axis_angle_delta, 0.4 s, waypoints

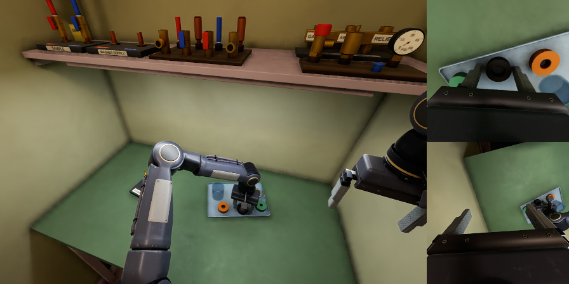R 356 -165 416, 0 0 -100, 0 100 0, 110. L 522 101 22, 0 0 -100, -8 100 0, 63. Base. Camera 52 36 740, 73 33 -60, 41 -91 0

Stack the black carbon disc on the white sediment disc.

right position: 0.0 0.0 0.0; rotation: -0.45 -0.89 0.02 0.1
left position: -0.1 0.0 -0.3; rotation: 0.02 0.17 0.99 0.5; gripper: 4.5
base: 0.0 0.0 0.0
